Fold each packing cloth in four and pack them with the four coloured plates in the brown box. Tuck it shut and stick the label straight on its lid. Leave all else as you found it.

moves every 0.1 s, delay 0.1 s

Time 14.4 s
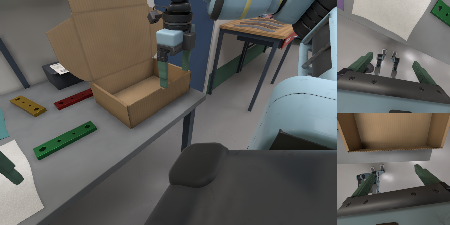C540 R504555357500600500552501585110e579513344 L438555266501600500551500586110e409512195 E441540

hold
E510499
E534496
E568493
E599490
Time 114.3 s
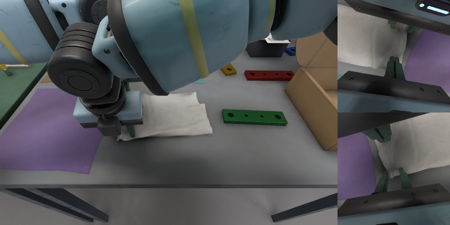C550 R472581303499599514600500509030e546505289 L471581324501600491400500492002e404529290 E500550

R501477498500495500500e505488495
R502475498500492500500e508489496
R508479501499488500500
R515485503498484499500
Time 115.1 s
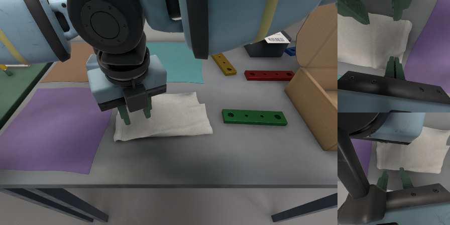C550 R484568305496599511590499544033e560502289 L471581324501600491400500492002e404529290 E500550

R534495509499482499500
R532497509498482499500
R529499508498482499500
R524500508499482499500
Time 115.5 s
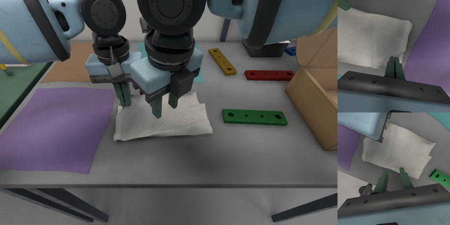C550 R500566309494600506573500569033e578505289 L471581324501600491400500492002e404528290 E500550

R520500510500481499500e517507499
R517501513500482499500e513506499
R516502516500482499500e509508501
R515503518500482499503e508510502
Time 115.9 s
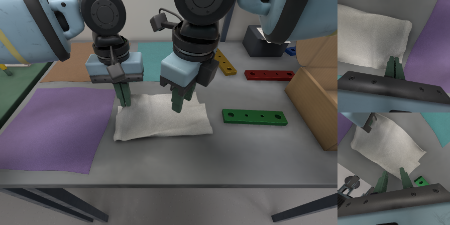C550 R508566314494600504551500586033e585508289 L471581324501600491400500492002e404528290 E500550

R514504520500482499500e505511503
R512505523500482499500e502512504
R510506525500481499500e500511504
R509507526500481499500e496510505
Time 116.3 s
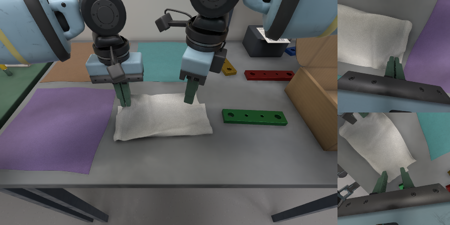C550 R513568324494600502525500597036e587513290 L471581324501600491400500492002e404529290 E500550

R508508526500482499500e494509505
R507508525500484499500e493509505
R504507519500488499500e493510505
R502504512501492499500e495506503
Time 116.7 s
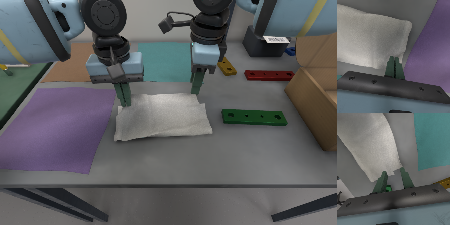C550 R516571334495600500504500600036e585517292 L471581324501600491400500492002e404529290 E500550

R501502506e496502502
R500500502500499500500e500501500 L500499500
hold
hold
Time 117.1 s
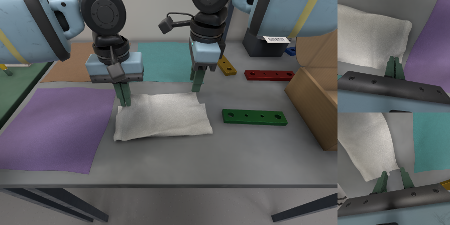C550 R516572336495600500498500600036e583519293 L471581324501600491400500492002e404529290 E500550

R500508502500500500497
R500516503500500500496
R500521503
R500520502
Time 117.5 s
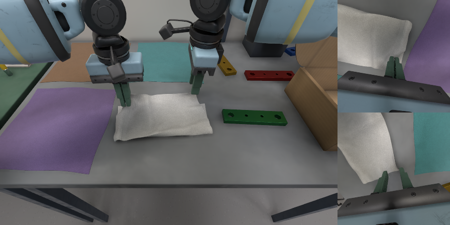C550 R516577337495600500498500600032e583521293 L471581324501600491400500492002e404529290 E500550

R500519500e499506502
R500518499
R499511500
hold
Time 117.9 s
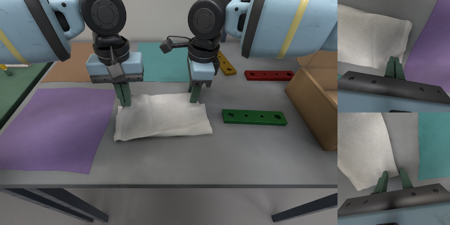C550 R516584337495600500498500600032e583524294 L471581324501600491400500492002e404529290 E500550

hold
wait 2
R500502500501500500490
R500502500501500500490
hold
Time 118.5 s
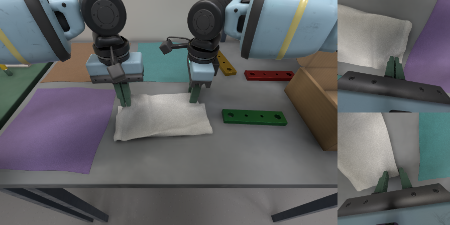C550 R516584337495600500498500600023e583524294 L471581324501600491400500492002e404529290 E500550

R500502501500500500504
R500502501500500500497
hold
hold
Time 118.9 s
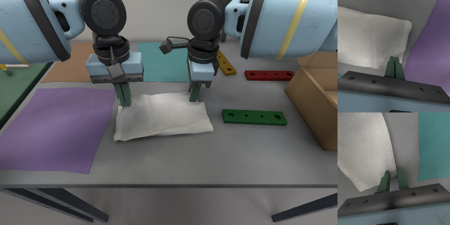C550 R516584337495600500498500600020e583524294 L471581324501600491400500492002e404529290 E500550

hold
R500502500500500500491
hold
R500502501500500500503
hold
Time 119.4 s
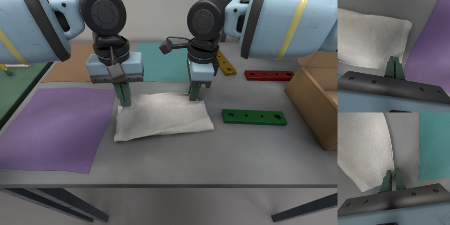C550 R516584337495600500498500600011e583524294 L471581324501600491400500492002e404529290 E500550

hold
R501502500501500500493
R501502500501500500493
R500502500500500500493
